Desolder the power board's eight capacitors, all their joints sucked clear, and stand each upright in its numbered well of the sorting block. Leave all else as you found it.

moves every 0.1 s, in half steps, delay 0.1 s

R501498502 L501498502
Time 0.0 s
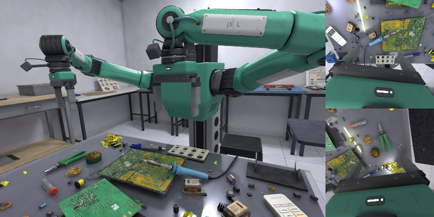C513 R410529396500600500423500564110e398488488 L508529358499600500424500565110e600488350

R501494502 L501494502
R501482502e501486496 L501482502e496486499
R501468502e501470496 L501468504e496468499
R501456504e501460496 L501454504e496458499
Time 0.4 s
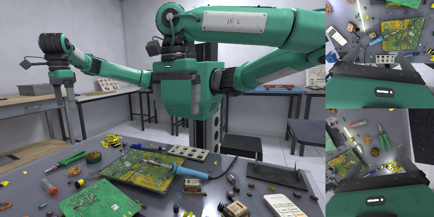C513 R409525396500600500423500564110e398484488 L508525358500600500424500565110e600485350

R501448504e502458495 L501446504e496456499
R501448502e502458495 L501448502e494458500
R501456502e502462495 L501456502e496460499
R501460502e501464496 L501460502e496462499
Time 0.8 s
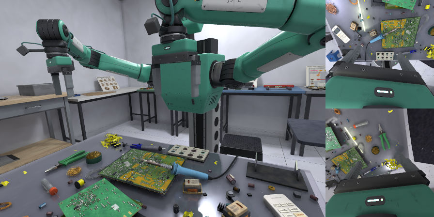C513 R410515396500600500423500564110e398475488 L508514358499600500424500565110e599475350

R501462502e501464496 L501462502e495464498
R501458502e501462496 L501458502e495462498
R501456504e501460496 L501456502e496458499
R501458504e501462496 L501458502e496458499
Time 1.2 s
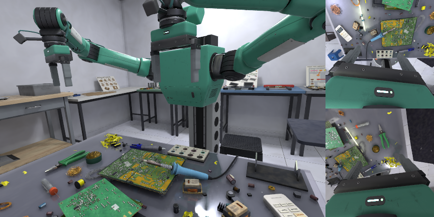C513 R410506396500600500423500564110e398466488 L508505358500600500424500565110e599466350

R501464502e501464496 L501464502e496462499
R501478502e499474496 L501476502e497472497
hold
R501498502
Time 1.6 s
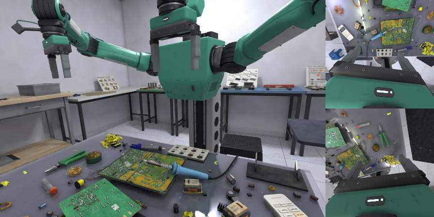C513 R410501396500600500423500564110e397460488 L508500358499600500424500565110e600460350

hold
hold
hold
B499499503
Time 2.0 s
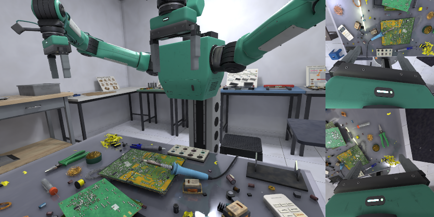C513 R410501396500600500423500564110e397460488 L508501358499600500424500565110e600460350

B496497515
B492493532
B488490547
B486488557
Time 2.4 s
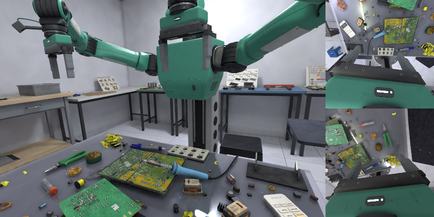C513 R419502388500600500418500557110e399460479 L520501359500600500418500558110e613460360

B485487558
B486488554
B489491543
B494494525
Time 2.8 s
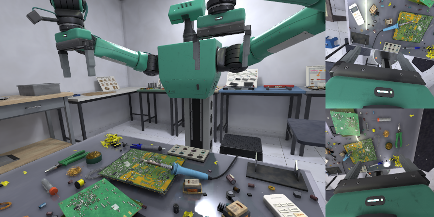C513 R438501378500600500410500543110e403460464 L542500365499600500410499544110e633460380

hold
L496500501
hold
hold
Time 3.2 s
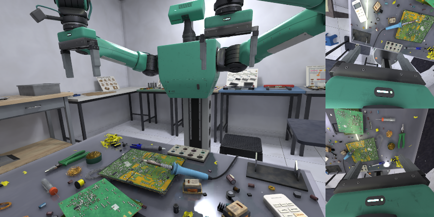C513 R439502376500600500409500542110e404460462 L544501365500600500410500543110e635460382

hold
hold
hold
hold
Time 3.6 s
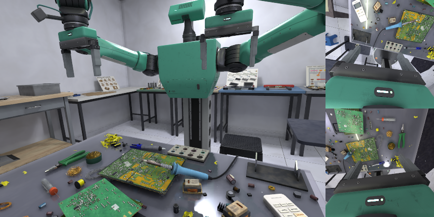C513 R439501377500600500409500542110e404460463 L544501366499600500410500543110e635460382

hold
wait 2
R505500502499500498500
R511502502499500492500
R522502501498500488500
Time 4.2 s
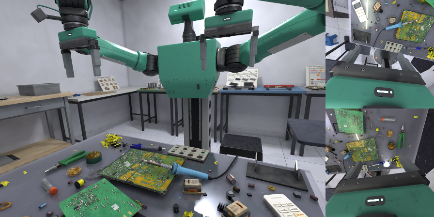C513 R440502376501600499409501542110e403461463 L544501366499600500410500543110e635460382

R530504500498502482500e499506498
R540506501498502475500e496510501
R549502502497504472500e496512499
R558500501497504467500e494518500
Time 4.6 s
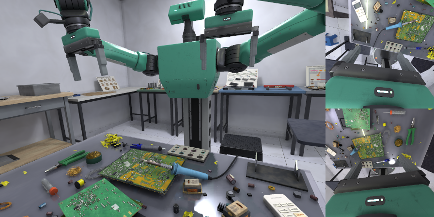C513 R448503376517599498411516543110e402462463 L544501366499600500410500543110e635460382

R565494503497506461500e492522501
R571488503499508454500e491524503
R575478502499510449500e491526503
R577468501501514447500e489526506
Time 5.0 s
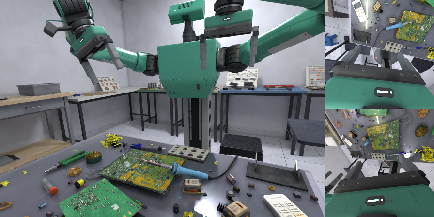C513 R463501376546589496422543547110e400467464 L544501366499600500410500543110e635460382

R575456502503516442500e487530506
R572444500508520436500e487534506
R563432497511522433500e487538506
R552422492514524430500e487534511
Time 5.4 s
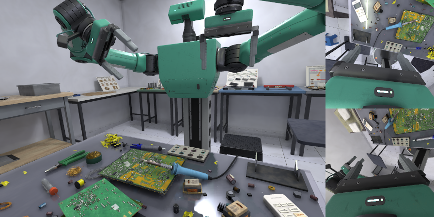C513 R478491376579561491455568558110e397473467 L544501366499600500410500543110e635460382

R537412489519526428500e487536511
R520408485524530428500e487542511
R500408477530532426500e486540515
R479410471535532424500e487538517
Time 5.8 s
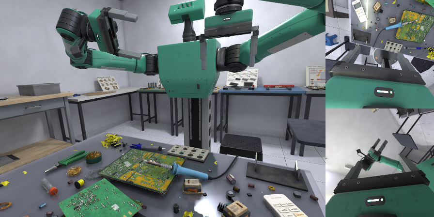C513 R485472373596516478506567574110e394480470 L544501366499600500410500543110e635460382

R460418465542530424500e488540515
R444434460545530423500e489542517 Le497494499
R430454456550530425500e488540519
R421478455557528427500e488540521
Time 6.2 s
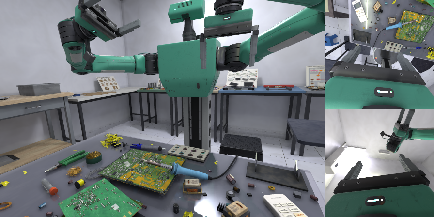C513 R476457364585474454551522583110e391488475 L544501366500600500410500543110e635460382

R415496457560524429500e489536523
R417522461563520432500e491538522
R421542468566518435500e491538524
R431564477571514435500e492538526
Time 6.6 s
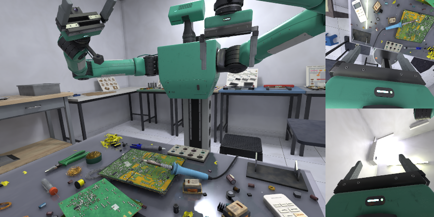C513 R458458354558466426558454567110e388495480 L544500365499600500410500543110e635460382

R443582488571510437500
R460590499571506442500e493528523
R477596512570502444500
R492604526573496443500e494524525
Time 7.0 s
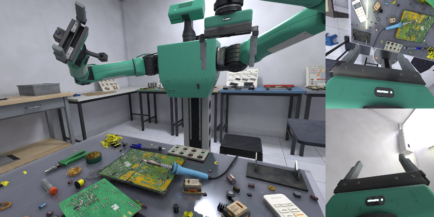C513 R446476352542489410529408525110e386503487 L544501366500600500410500543110e635460382

R505596539568494447500e494514525
R519586548565490450500e495516523
R527576554561488451500e498522520
R530568557560488452500
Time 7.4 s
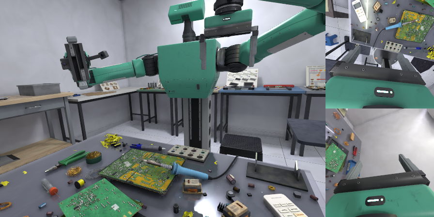C513 R448497360549518415490404474110e385506493 L544501366500600500410500543110e635460382

R533556558557488451500
R532542557551488453500
R529532553548490454500
R525524548546492455500e499510511
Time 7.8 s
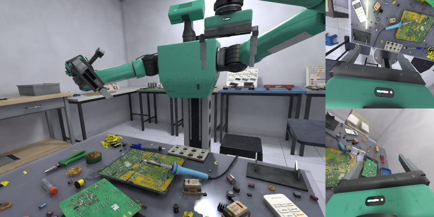C513 R454509373565530430463432436110e385511497 L544501366500600500410500543110e635460382

R523518543543492458500
R519510538538494462500
R516506533533496465500
R512502528529496469500
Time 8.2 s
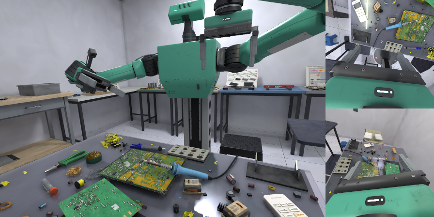C513 R459513382577528443451469418110e385513500 L544501366500600500410500543110e635460382

R510500522525496474500e501508504
R508500518520496478500e501504502
R507500514515498482500
R504498511511498488500
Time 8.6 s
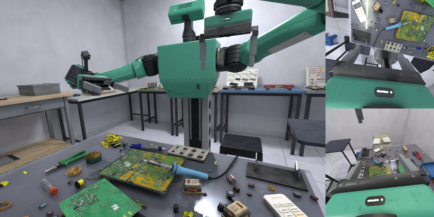C513 R460514386584522450450494414110e385514502 L544501366500600500410500543110e635460382

R503496508506498494500
hold
hold
hold
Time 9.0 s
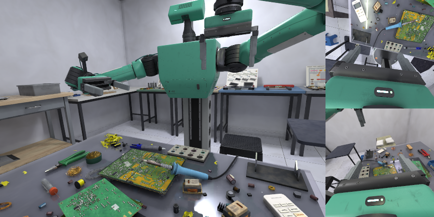C513 R461514387585521452450500413110e385515502 L544501366500600500410500543110e635460382

hold
hold
R503496503
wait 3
L480516522500514500460
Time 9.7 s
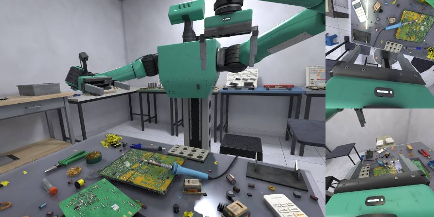C513 R461513387585521451450500413110e385515502 L544501366500600500410500543110e635460382

L457534540500528500460
L447542548500534500460
L447542548500536500460
L451540547500534500476
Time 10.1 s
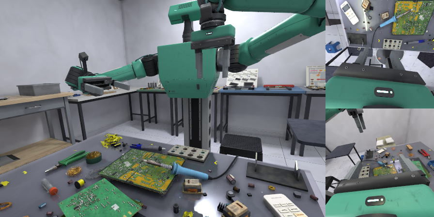C513 R461513387585521451450500413110e385515502 L533509375500600500422500563043e626462377

L451540549501534502500
L449542549501534502500e447510482
L449540547500534500500
L451540547500532500500
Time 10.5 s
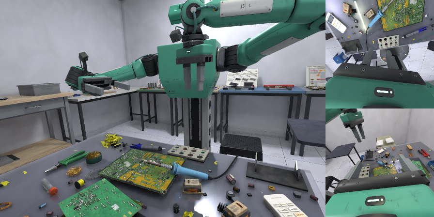C513 R461513387585521451450500413110e385514502 L521519385500600500441500581040e614464373

L451542547501534502500
L451540547501534502500
L451540549500534500500
L451540549500534500500e434512493
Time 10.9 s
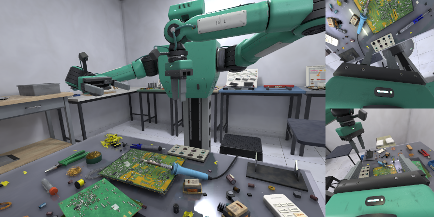C513 R461513387585521451450500413110e385514502 L510528395500600500464500593040e599468370

L451540547501534502500
L451538547499532503500
L451540547498532501500
L451542547500534500500
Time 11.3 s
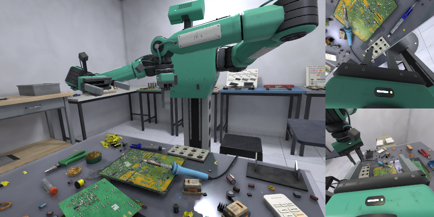C513 R461513387585521451450500413110e385514502 L498537405500600500489500599040e584472370

L451544547501534502500
L451546547501534502500
R503498501 L454550545500534500500
L456562543500532500500e433534515
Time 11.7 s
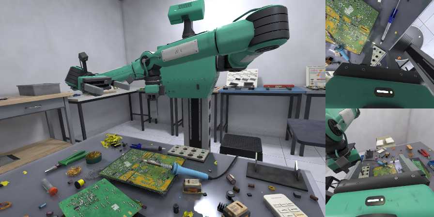C513 R461513387585521451450500413110e385514502 L487548414501600500515500599040e568479372

L462572536501526502500
L477582525501516502500
L491582511499508503500
L501552502
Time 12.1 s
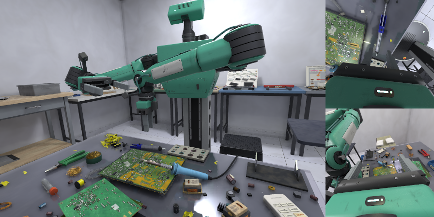C513 R460513387585521451450500413110e385514502 L481566420500600500529500596040e559489374

L503514501
L503500501
hold
L503498501
hold
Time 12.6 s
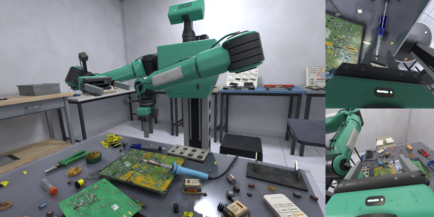C513 R461513387585521451450500413110e385514502 L481568420500600500529500596040e559491374

L504496501
hold
hold
L503498501
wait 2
L504536499
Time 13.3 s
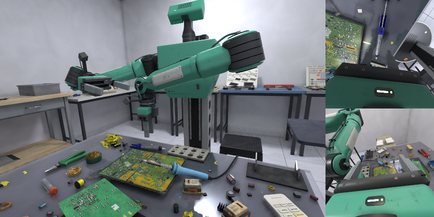C513 R461513387585521451450500413110e385514502 L481568420500600500529500596040e559491374

L503572497e493542505
L501572497e493536505
L502552499500500500500
L503528501
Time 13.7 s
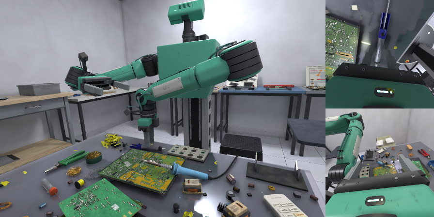C513 R461513387585521451450500413110e385514502 L481582419500600500529500596040e557498375

L503510501
L503502501
hold
hold
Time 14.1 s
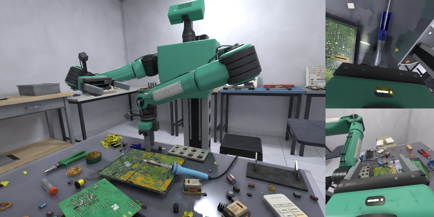C513 R461513387585521451450500413110e385514502 L481584419500600500529500596040e557499375

L503498501500500500460
hold
hold
hold
hold
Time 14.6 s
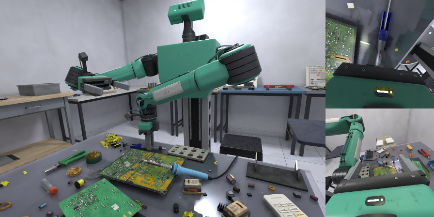C513 R461513387585521451450500413110e385514502 L481584419500600500529500596019e557499375

hold
L502474499
L502432499501500502500
L504408492503502508500
L507408483508504516500
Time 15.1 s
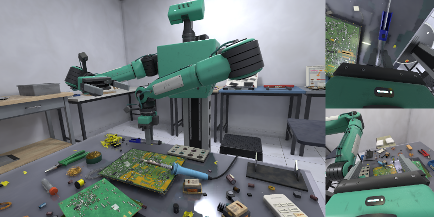C513 R460513387585521451450500413110e385514502 L481572419497600500529500596019e561493373

L510422475512504523500e578474475
L512440468514506529500e591492477
L512454468516506533500e597508481
L510460469516506533500
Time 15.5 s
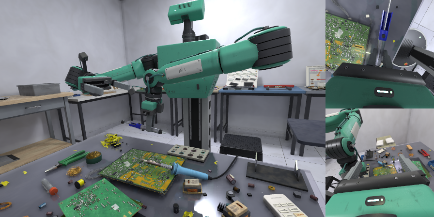C513 R461513387585521451450500413110e385514502 L483558412477597511534497594019e580490369

L510462469514506533500
L512464468514506533500
L515464469515506531500
L514462468515506531500
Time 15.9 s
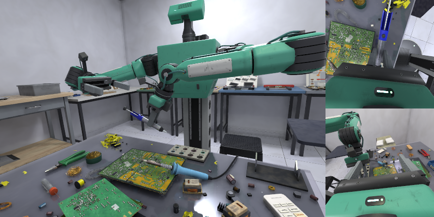C513 R461513387585521451450500413110e385514502 L486550405455587522539497592019e600496368

L512462468514508533500
L512462468514508533500
L514460468516506533500
L514458468516506533500
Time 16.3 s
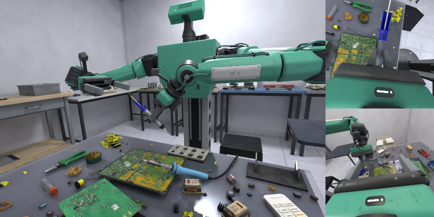C513 R461513387585521451450500413110e385514502 L488541398437570534545497589019e616503371

R521498505500500500460 L517456463514506533500
R555500513500500500460 L520454455513506531500
R580502512500500500460 L528452442511504526500e543528519
R587504506500500500461 L537452428508502516500e534510514
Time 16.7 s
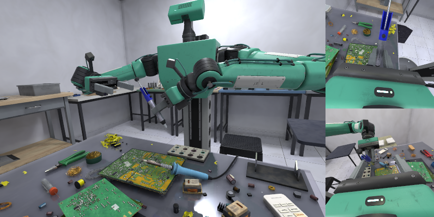C513 R471514389585521451450500413070e385515500 L493531387425551542549500587019e627511376

R583508490 L530462441505502509500e517502507
R578514475 L514482474
R557512474e515498446
R526506489
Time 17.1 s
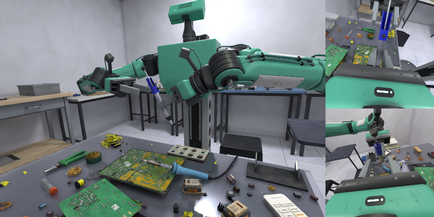C513 R487517385585521452451500413050e388514489 L497527379423547544550500587019e629511377

R504498501
hold
L501498502
hold
hold
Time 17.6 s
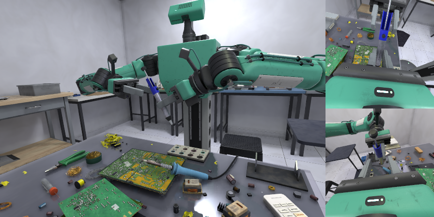C513 R488517385585521451450500413050e388514488 L497527379423547544550500587019e629511377

L499498503
hold
hold
hold
R536508481
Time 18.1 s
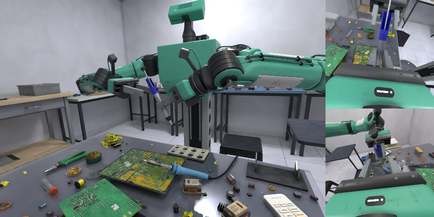C513 R487517385585521452450500413050e388514488 L497527379423547544550500587019e629511377

R565516467
R552514474 L502500499
R519504489
hold
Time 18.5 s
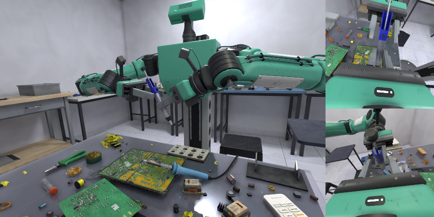C513 R497519379585521452451500413050e392515479 L497527379423547544550500587019e629511377

hold
R501498504
R503498501500500500460
R501498502500500500460
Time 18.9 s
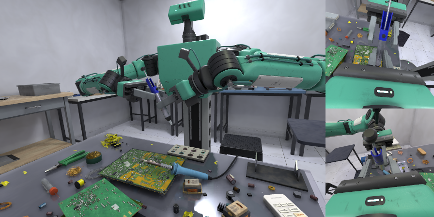C513 R497519379585521451450500413050e392515479 L497527379423547544550500587019e629511377

R501498502500500500460
R501498504500500500476
hold
hold
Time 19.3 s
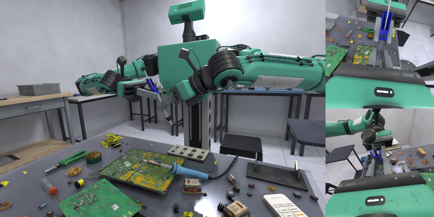C513 R497519379585521451450500413020e392515479 L497527380424547544550500587019e629511377

L500498500500500500521
hold
hold
hold
L517488494498498501493
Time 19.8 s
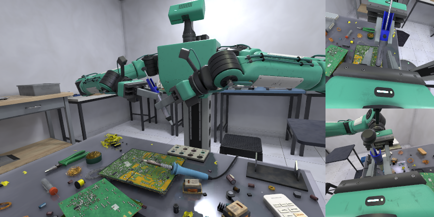C513 R497519379585521452450500413020e392515479 L497527379424547544550500587040e629511377

L547470475
R501498502 L572472463499496496500
L580494462498488488500e561474523
R491504511504504505500e490474508 L574522470496482482500e560472526
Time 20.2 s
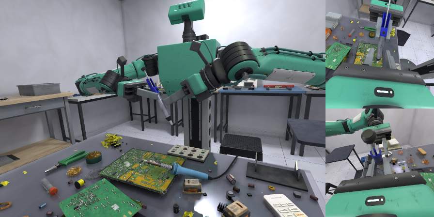C513 R497519379585521452450500413020e392515479 L508523373423549541547500588033e640507381

R474512530509510514500e474430522 L562542478495478480500e552478527
R462518543515514520500e471408531 L552554486495476479500
R459520546519514523500e474402534 L549558489492474477500
R458524544519514523500 L549560487492474477500
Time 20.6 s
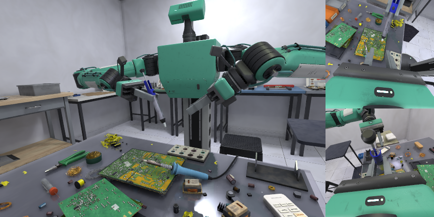C513 R491523386578534447444502417020e386496486 L521533368426562526531497595033e651503387

R458526544519516523500 L550560487495476479500
R461536545518516521500 L550560487495476479500
R461548545516514522500 L549560489494474477500
R464564542515512520500e495480521 L538568489495476479500
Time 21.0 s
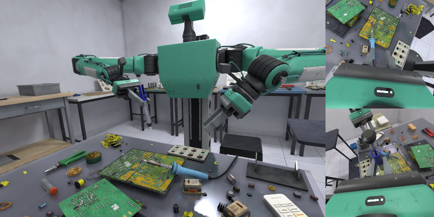C513 R482530395564553445434501425020e384483493 L532546365433574510512497599033e657501392

R469576534514510516500 L518580492494480483500
R481564524510508511500 L494586494495484487500e475518483
R491530511 L467584497497492492500
L464560500
